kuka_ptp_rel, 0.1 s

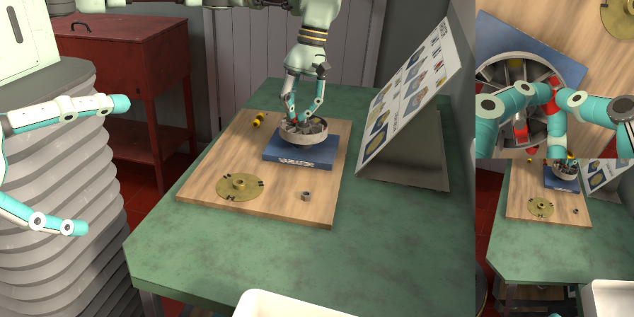R joints 35 57 -9 120 -92 88 -136, 421 -199 1115, 19 87 -45, 94 -29 -18, 142, tips 0 -82 147, 71 41 147, -71 41 147. L joints 83 47 -83 73 -116 111 -128, 548 314 947, -12 -23 -97, -46 -85 26, 9, tips 0 9 144, 12 -4 146, -13 -5 146. Torso joints 383. Base. Camera 719 -473 1323, -31 79 -52, 94 35 -3

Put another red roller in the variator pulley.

L: GRIP(0.0)
